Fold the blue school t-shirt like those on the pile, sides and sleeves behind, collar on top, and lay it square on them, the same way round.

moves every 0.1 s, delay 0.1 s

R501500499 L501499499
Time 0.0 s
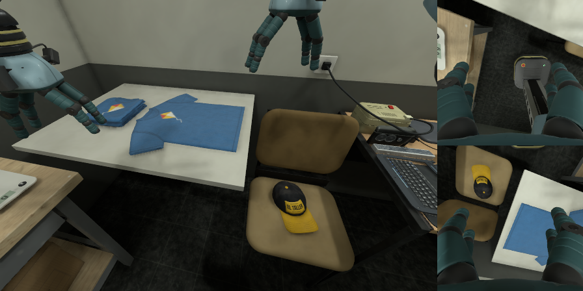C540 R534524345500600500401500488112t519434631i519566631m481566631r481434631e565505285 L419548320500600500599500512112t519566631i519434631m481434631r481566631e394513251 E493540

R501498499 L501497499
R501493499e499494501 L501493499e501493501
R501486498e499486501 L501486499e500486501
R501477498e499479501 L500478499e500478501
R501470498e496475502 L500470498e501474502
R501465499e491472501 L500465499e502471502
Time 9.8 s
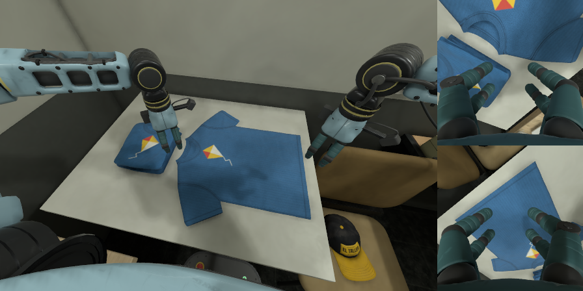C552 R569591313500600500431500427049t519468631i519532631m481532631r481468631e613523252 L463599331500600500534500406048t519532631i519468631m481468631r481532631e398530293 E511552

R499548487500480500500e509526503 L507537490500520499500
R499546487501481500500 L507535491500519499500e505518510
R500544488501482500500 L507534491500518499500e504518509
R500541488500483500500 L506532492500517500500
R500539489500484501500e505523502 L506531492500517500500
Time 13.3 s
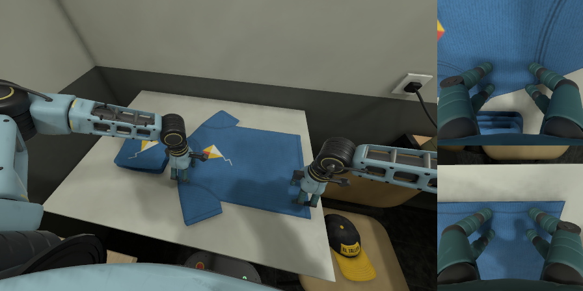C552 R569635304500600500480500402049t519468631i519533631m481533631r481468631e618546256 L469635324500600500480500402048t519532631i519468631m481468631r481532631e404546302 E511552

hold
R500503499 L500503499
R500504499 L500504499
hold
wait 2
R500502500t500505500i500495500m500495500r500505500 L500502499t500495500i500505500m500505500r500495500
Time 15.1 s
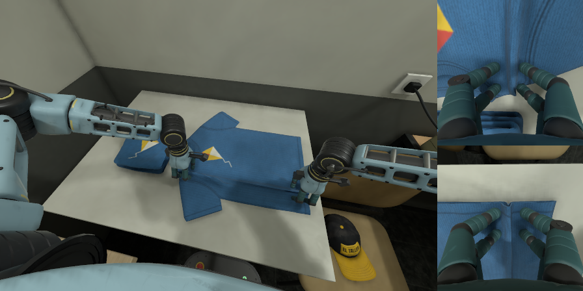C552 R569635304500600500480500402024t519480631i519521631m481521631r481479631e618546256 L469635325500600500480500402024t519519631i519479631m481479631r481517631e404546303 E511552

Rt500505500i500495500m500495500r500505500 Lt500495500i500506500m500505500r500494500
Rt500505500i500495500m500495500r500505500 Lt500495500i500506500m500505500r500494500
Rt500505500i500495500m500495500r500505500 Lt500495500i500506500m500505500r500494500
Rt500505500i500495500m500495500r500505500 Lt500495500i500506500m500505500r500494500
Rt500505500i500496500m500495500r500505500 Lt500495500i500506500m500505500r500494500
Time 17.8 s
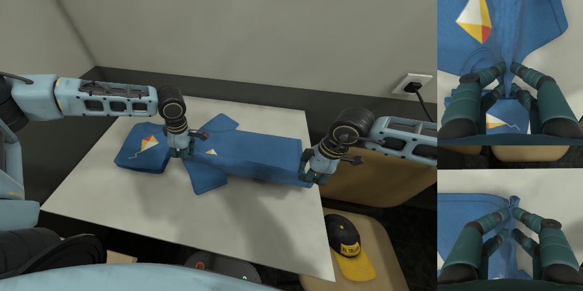C552 R571617312500600500480500402000t518493632i519510631m481509632r481492632e618540255 L470617333500600500480500402000t519506631i519490632m481488632r481504632e404540301 E511552

R506464530 L506464530
R506464531 L506465531
R506466531 L507466531
R506468531 L507467530
R506471529 L506470529e520490508
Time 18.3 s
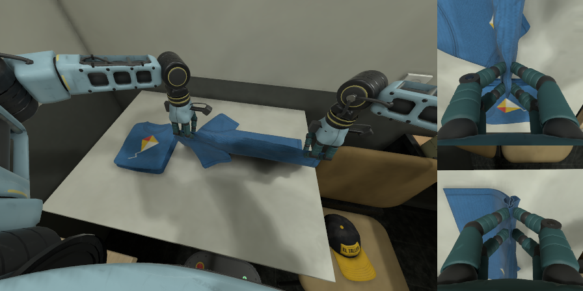C552 R574603325499600500480500402000t518493632i519510631m481509632r481492632e614535259 L473603346500600500480500402000t519506631i519490632m481488632r481504632e409536304 E511552

R505473527 L505473526e520489507
R505477523 L504478523e518492506
R504482518 L504482519
R502487513 L503487513
R501492507
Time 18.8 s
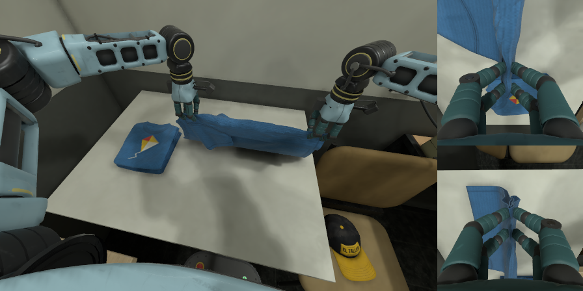C552 R576594335499600500480499402000t518493632i519510631m481509632r481492632e609533265 L475594356500600499480499402000t519506631i519490632m481488632r481504632e416533306 E511552

hold
L500498500
hold
hold
hold
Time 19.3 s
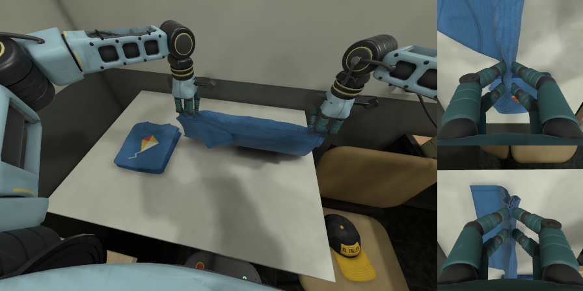C552 R576592336500600500480500402000t518493632i519510631m481509632r481492632e607532266 L475592357500600500480500402000t519506631i519490632m481488632r481504632e418532307 E511552

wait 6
R500504498 L499504498
R500508496 L499508496
R499512494 L498512494
R499514493 L498514493
R498515491 L498515491
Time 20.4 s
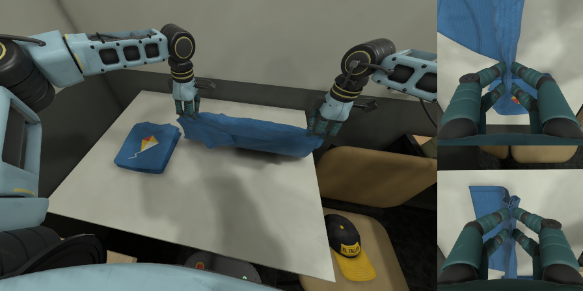C552 R576595336500600500479500402000t518493632i519510631m481509632r481492632e608533266 L475595357500600500480500402000t519506631i519490632m481488632r481504632e417533307 E511552

R498515490 L497516490
R497516487 L497516487501500500500
R497516485501500500500 L496516485
R496516482502500499500 L496515482502500499500
R496515480503500499500 L496515481503500499500
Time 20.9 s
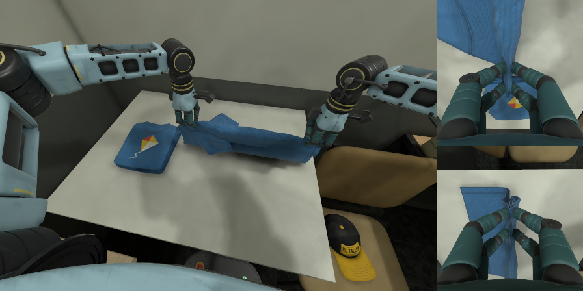C552 R575601332500600500480500402000t518493632i519510631m481509632r481492632e610535264 L474601353500600501480501402000t519506631i519490632m481488632r481504632e414535306 E511552

R496516479504500499500e509500488 L496516479504500499500
R496516479504500500500e510502487 L496517479504500499500
R496517478504500500500 L495517478504500499500
R496518478505500499500 L495518478505500499500
R496519478506500499500 L495518478506500499500
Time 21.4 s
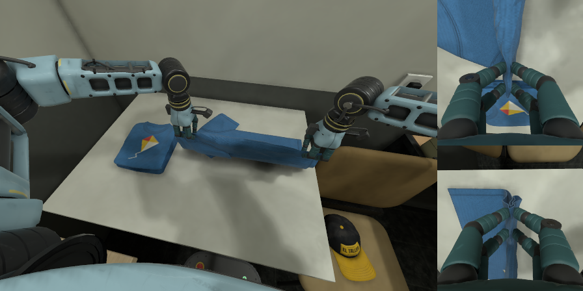C552 R574608324501600505480505402000t518493632i519510631m481508632r481492632e614536259 L473608345501600506480506402000t519506631i519490632m481488632r481504632e408537303 E511552

R495519478507500498500 L495519478507500498500e486503491
R496519478509500498500 L495520478508500498500
R496520478510500498500 L495520478510500498500
R496520479511500498500 L495520479511500498500
R495520479512500498500 L496520479512500497500
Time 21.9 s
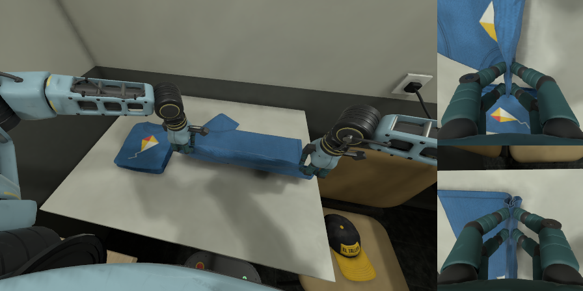C552 R572616316504599516480516403000t518493632i519510631m481508632r481492632e619539252 L471616337503599516480516403000t519506631i519490632m481488632r481504632e402539300 E511552

R495519479511500498500 L496519479511500497500r500458464
R495518478509500498500e509517485 L496518478509500498500
R495517478508500499500e507515487 L496516478507500498500
R495515478506500499500e506515488 L496516478506500498500e490517493
R496514479505500499500e505514489 L496514479e491517493
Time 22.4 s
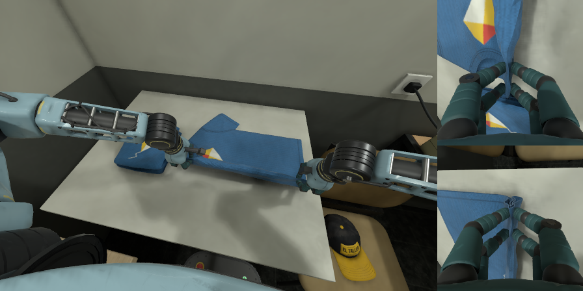C552 R571624309506595530481530407000t518493632i519510631m481508632r481492632e622545246 L469624330506595530481530407000t519506631i519490632m481488632r481504632e397543296 E511552

R496513480e505517489 L496514479503500499500
R496512481e504514491 L496512481
R496511481e503510493 L496511481
R497510482 L496510483
R497509483 L496509483e496510496
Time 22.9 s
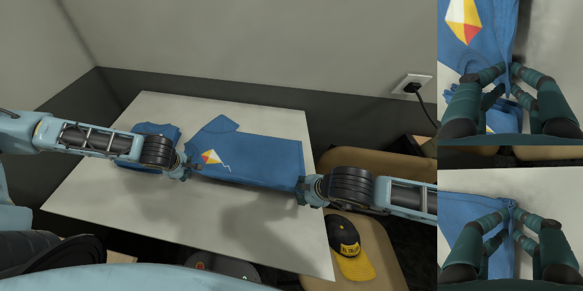C552 R569629301507594534481534408000t518493632i519510631m481508632r481492632e624550242 L468629322508594534481535408000t519506631i519490632m481488632r481504632e394548294 E511552

R497508485 L496508485e496512496
R497507487 L497506487e496511497
R498504491 L498504490e498508496
R499502494
hold
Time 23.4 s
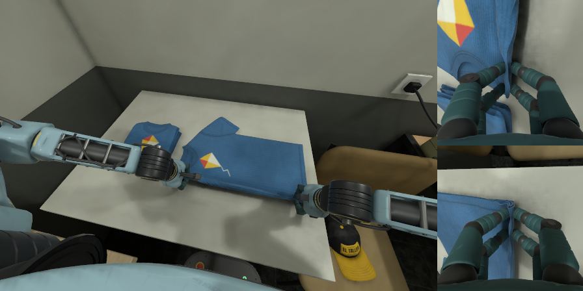C552 R568632296507594534481534408000t518493632i519510631m481508632r481492632e625552241 L467632317508594534481535408000t519506631i519490632m481488632r481504632e392552293 E511552

hold
hold
R500500500499500501500i500460469m500460468r500541467 L500500500499500501500t500472481i500543467m500542468r500459465
R500500500498500501500t500518488i500471481m500472480r500529480 L500500500498500501500t500483489i500531480m500531480r500471479
R500499500495500501500t500494498i500499496m500500496r500501496 L500500500495500501500t500507498i500503495m500504495r500502495
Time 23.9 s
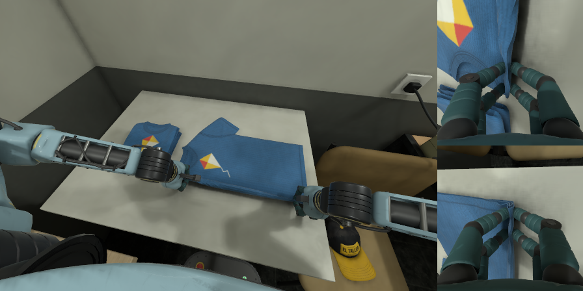C552 R568633295507594533481534408000t518493632i519510631m481508632r481492632e625552240 L467633316507594533481534408000t519506631i519490632m481488632r481504632e392552293 E511552

R500499499493500501500t500477500i500520500m500521500r500479499 L499499499493500501500t500524500i500481499m500482499r500525499
R500499497492500501500t500474500i500525500m500525500r500474499 L499499498492500502500t500527500i500475499m500478499r500530499
R499499496491500502500t500477500i500525501m500526500r500473500 L499499496491500502500t500523501i500474501m500476501r500530500
R499498494489500502500t500491500i500512501m500513500r500487500 L499498494489500502500t500509500i500487500m500488500r500514500
R498497493488500503500i500504500m500504500r500496500 L499497493488500502500i500496500m500496500r500504500
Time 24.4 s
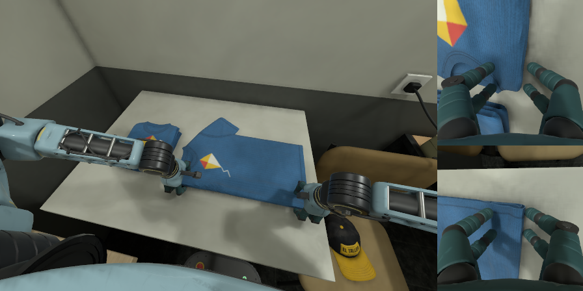C552 R568633294505597523480524405048t518467631i519531631m481532631r481468631e624551242 L467633315505597524480524405049t519533631i519468631m481468631r481532631e393551294 E511552

R498496492488500503500t500501500m500499500 L499495491488500502500t500499500i500501500m500501500
R497494491488500503500t500501500i500499500r500501500 L498494491488500502500t500499500r500498500
R498491491489500502500t500501500m500499500 L498491491489500502500
R498488492490500502500 L498489492490500502500
R499484494492500502500 L499484494492500502500
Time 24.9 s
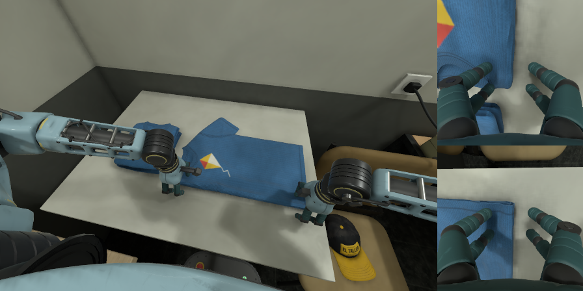C552 R567631291501600507479508402049t518467631i519533631m481533631r481467631e624550244 L466631312502600507480508402049t519533631i519467631m481467631r481533631e394550294 E511552

R499481497493500501500e499489503 L500481497493500502500
R501478503 L501478503
R502477509 L503477509
R503480517 L505480517
R504485523 L507485523
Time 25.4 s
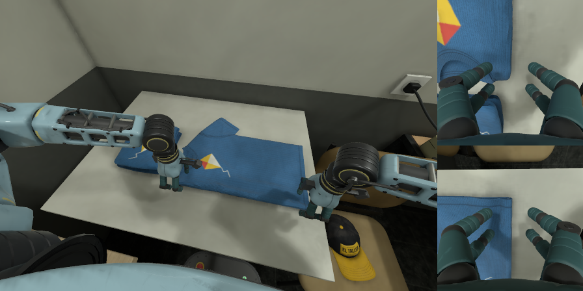C552 R567623292500600500479500402049t518468631i519532631m481533631r481467631e623547244 L466623313500600500480500402049t519533631i519468631m481468631r481533631e395547295 E511552

R506490530 L508490530
R508493535 L509493536
R508495540 L510495541e519495515
R509496544e488496524 L511496544e521495516
R509497546e486496526 L511497546e524497517
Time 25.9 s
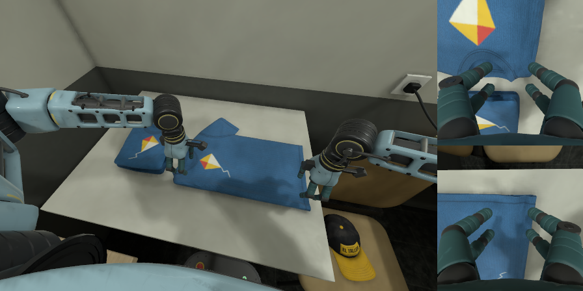C552 R570620305500600499479499402049t518468631i519532631m481533631r481467631e621545250 L470620326500600499480499402049t519533631i519468631m481468631r481533631e400545299 E511552

R509498546 L511498547e526498517
R509501546 L511501546
R509505545 L511505546
R509508543 L510508543
R508511541 L509511541
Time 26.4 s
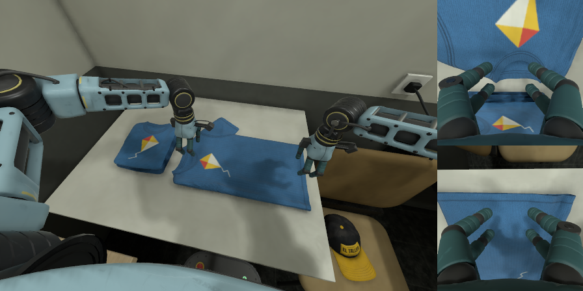C552 R574620323500600499479499402049t518468631i519532631m481533631r481467631e615544261 L474620345500600499480499402049t519533631i519468631m481468631r481533631e410545306 E511552

R507513535 L508513535
R506516530 L508516530
R505519524 L506519524
R504521518501500500500 L505521519
R503516512 L503516512
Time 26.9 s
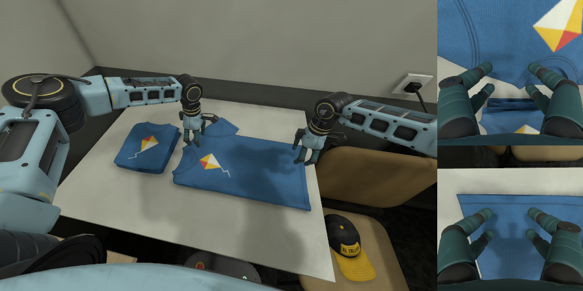C552 R576626337500600499480499402049t518468631i519532631m481533631r481467631e608548270 L478626358500600499480499402049t519533631i519468631m481468631r481533631e420549310 E511552

hold
hold
hold
hold
R500502499 L500503499
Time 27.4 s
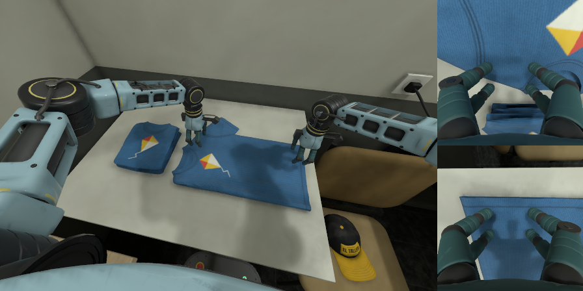C552 R577629339500600500480500402049t518468631i519532631m481533631r481467631e606550272 L478629361500600500480500402049t519533631i519468631m481468631r481533631e423551311 E511552

R500505499 L500505499
R500508498 L500508498
R499509498 L499509498
R499510498 L499510497
R499510499 L499510498e504502501
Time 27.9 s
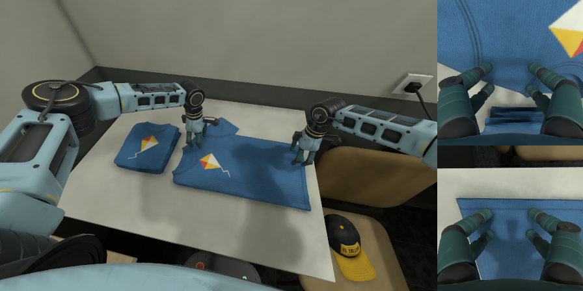C552 R577632339500600500480500402049t518468631i519532631m481533631r481467631e605551272 L478632360500600500480500402049t519533631i519468631m481468631r481533631e424553311 E511552

R500509499 L499509498
R500508499 L499508498
L500505498
hold
R500501498
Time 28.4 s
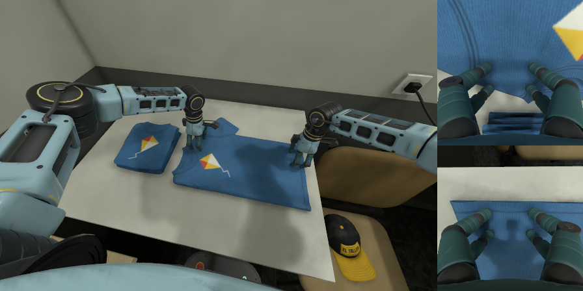C552 R577635339500600500480500402049t518468631i519532631m481533631r481467631e605553273 L478635360500600500480500402049t519533631i519468631m481468631r481532631e424553312 E511552

hold
hold
Rt500505500i500495500m500495500r500505500 Lt500495500i500505500m500505500r500495500
hold
Rt500505500 Lt500495500
Rt500505500i500495500m500495500r500505500 Lt500495500i500505500m500505500r500495500
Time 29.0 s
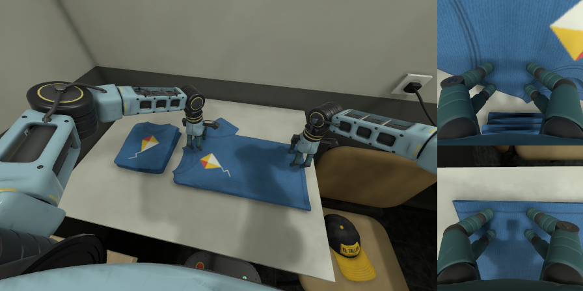C552 R577635339500600500480500402042t518471631i519529631m481530631r481470631e605553273 L478635360500600500480500402042t519529631i519471631m481471631r481529631e424554312 E511552

Rt500505500i500495500m500495500r500505500 Lt500495500i500505500m500505500r500495500
Rt500505500i500495500m500495500 Lt500495500m500505500r500495500
Rt500505500i500495500m500495500r500504500 Lt500495500i500505500m500505500r500495500
Rt500505500i500495500m500495500r500504500 Lt500495500i500505500m500505500r500495500
Rt500505500i500495500m500495500r500504500 Lt500495500m500505500r500495500
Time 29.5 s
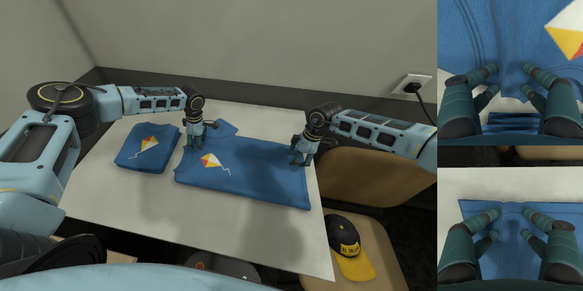C552 R577635339500600500480500402030t518477631i519524631m481524631r481475631e605553273 L478635360500600500480500402031t519523631i519476631m481477631r481523631e424554312 E511552

Rt500505500i500495500m500495500r500504500 Lt500495500i500504500m500505500r500495500
Rt500505500i500495500m500495500r500504500 Lt500495500i500504500m500505500r500495500
Rt500505500i500495500m500495500r500504500 Lt500495500i500504500m500505500r500496500
Rt500505500i500495500m500495500r500504500 Lt500495500i500504500m500505500r500496500
Rt500505500i500495500m500495500r500499500 Lt500495500i500504500m500505500r500496500
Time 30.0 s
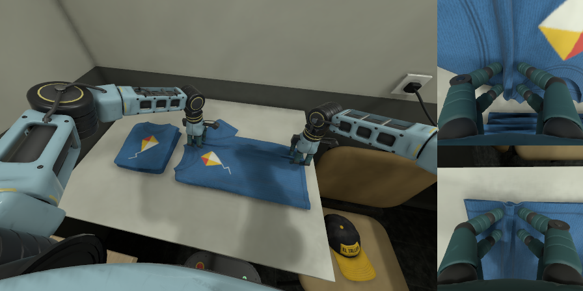C552 R577635339500600500480500402017t518485631i519518631m481518631r481480631e605553273 L478635360500600500480500402019t519516631i519482631m481484631r481517631e424554312 E511552

Rt500505500i500495500m500495500 Lt500495500i500504500m500505500r500496500
Rt500505500i500495500m500495500 Lt500495500i500504500m500505500r500496500
Rt500505500i500495500m500495500 Lt500495500i500504500m500505500r500496500
Rt500506500i500495500m500495500 Lt500495500i500504500m500505500r500496500
Rt500506499i500495500m500495500 Lt500494500i500504500m500505500r500496500
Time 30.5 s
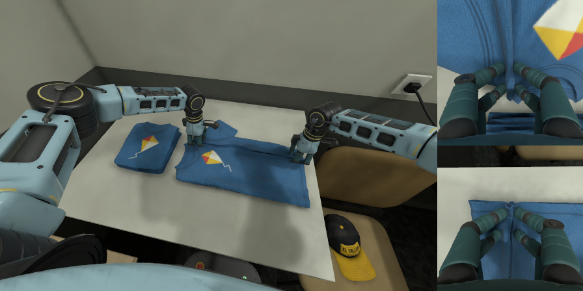C552 R577635339500600500480500402006t518490632i519512631m481512631r481480631e605553273 L478635360500600500480500402007t519510631i519487631m481490631r481512631e424554312 E511552

Ri500495500m500495500 Lt500494500i500499500m500505500r500501500
Rt500501499i500494499m500495500 Lt500494500m500506500
Ri500498499m500495500 Lt500498499m500507499
Rm500495500 Lm500507499
Rm500494499 Lt500493497i500508497m500509496r500491497
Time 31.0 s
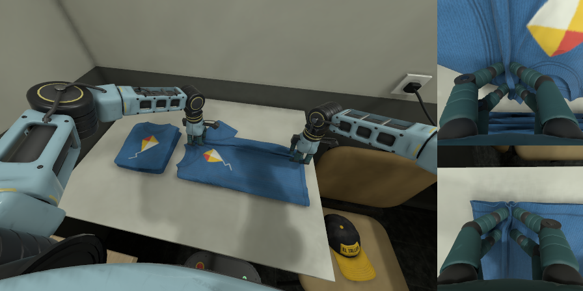C552 R577635339500600500480500402003t518491632i519511632m481506631r481479631e605553273 L478635360500600500480500402004t519505632i519485631m481494632r481513631e424554312 E511552

Rt500506497i500491496m500492496r500507498 Lt500482490i500524488m500524485r500475487
Rt500517492i500475487m500478486r500523491 Lt500474483i500536477m500536472r500462475
Rt500525484i500463474m500467473r500536480 Lt500472480i500540472m500539467r500460470
Rt500528482i500460470m500467471r500536477 Li500539472
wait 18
R500497498 L499497498
R500493497 L499493497
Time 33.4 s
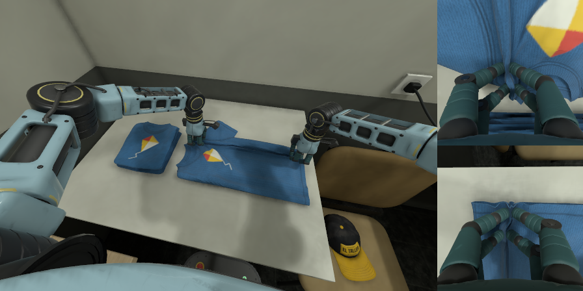C552 R577635339500600500480500402001t518492631i519509631m481500629r481484629e605553273 L478635360500600500480500402000t518503631i519487630m481495632r481512631e424554312 E511552

R499488495m500467471 L498488494
R499484492 L497484492
R498480488 L496480489
R498478486e508486491 L496478487
R498476484 L495476484
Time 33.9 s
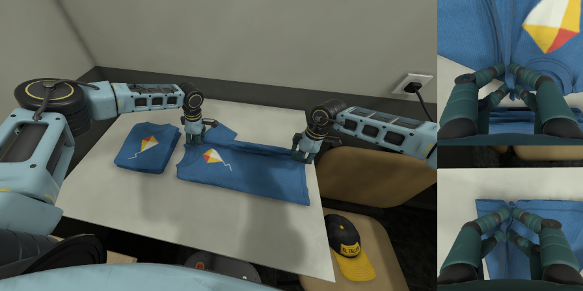C552 R576631337500600500480500402001t518493631i519509631m481500629r481484629e607551270 L477631358500600500480500402000t518503631i519487630m481495632r481512631e421551311 E511552

R497474481 L495474482
R496472478 L494472479
R496470476 L494470477
R495469475 L494469475
R495469473 L494469473
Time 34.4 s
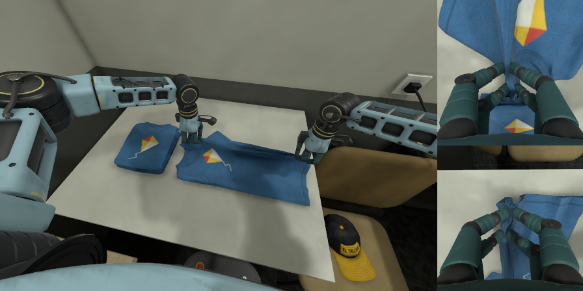C552 R575621330500600500479500402001t518493631i519509631m481500629r481484629e612545265 L476620351500600501480501402000t518503631i519487630m481495632r481512631e414546308 E511552

R495469473 L494469473e483486489
R495469472 L494469472e485485489
R495470472 L494470472
R494471473 L494471472
R494473474 L495473474
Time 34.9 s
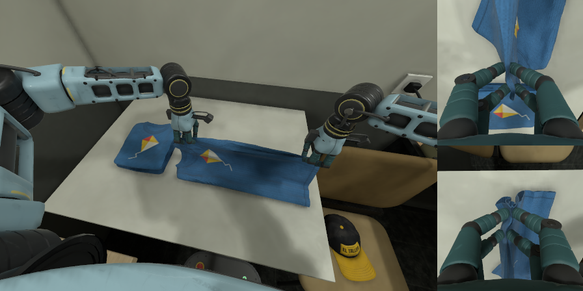C552 R573608319500600501479501402001t518493631i519509631m481500629r481484629e617541257 L473608341500600501480501402000t518503631i519487630m481495632r481512631e407540303 E511552

R495475475 L495475475
R496478478 L495478478
R496480480 L496481480
R497484484 L496484484
R498488487 L497488487
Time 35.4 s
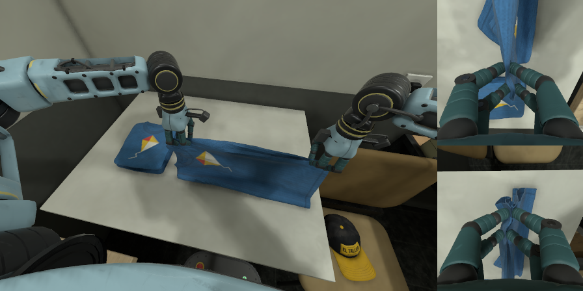C552 R571598310500600500480500402001t518493631i519509631m481500629r481484629e620538250 L472598331500600501480501402000t518503631i519487630m481495632r481512631e402537299 E511552

R498492491 L498492492
R499496495
Re499496500
hold
hold
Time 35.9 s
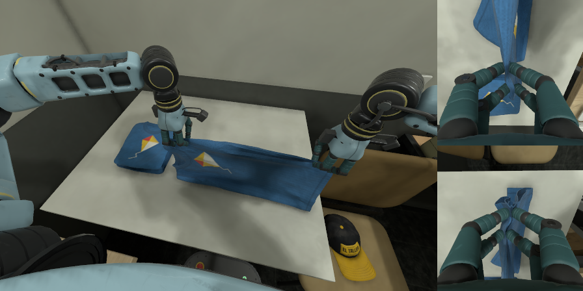C552 R571595307500600500479500402001t518493631i519509631m481500629r481484629e620537249 L471595328500600500480500402000t518503631i519487630m481495632r481512631e400537298 E511552

hold
R500499499
hold
hold
hold
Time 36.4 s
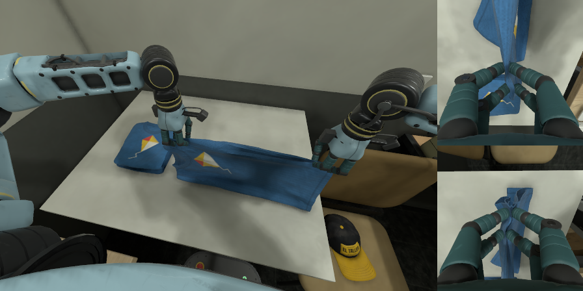C552 R571595307500600500480500402001t518493631i519509631m481500629r481484629e620537248 L471595328500600500480500402000t518503631i519487630m481495632r481512631e400537298 E511552

hold
R499499496 L499499495
R499498493 L498498492
R498497488 L497497487
R497496484 L496496484
R496496481 L496496480
R496496479 L496496479
